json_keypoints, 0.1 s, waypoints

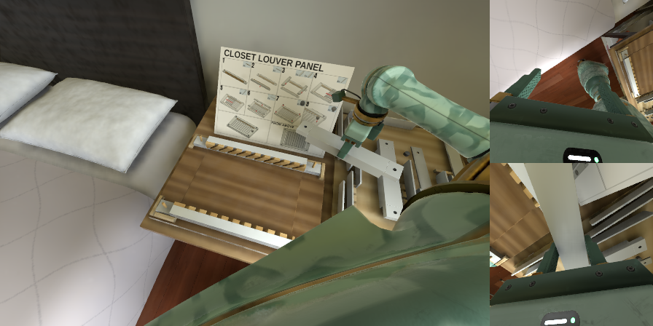R 309 -467 920, 0 -1 -100, 43 -90 1, 48. L 392 413 1247, 0 0 -100, 0 -100 0, 110. Base. Head -28 56. Camera 118 -34 1393, 49 -26 -83, -47 -88 0
{"right": {"points": [308.3, -465.7, 1039.5, 294.3, -436.6, 919.0, 323.5, -497.9, 920.0]}, "left": {"points": [392.0, 412.3, 1367.5, 391.7, 347.6, 1247.3, 391.7, 477.6, 1247.6]}, "base": [0.0, 0.0, 0.000], "head": [-0.488, 0.979]}

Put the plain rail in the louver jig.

{"right": {"points": [339.7, -394.9, 1041.2, 333.1, -367.1, 921.1, 345.2, -423.8, 921.3]}, "left": {"points": [391.8, 413.3, 1368.3, 391.6, 348.3, 1248.3, 391.7, 478.3, 1248.3]}, "base": [0.1, 0.1, 0.000], "head": [-0.481, 0.976]}
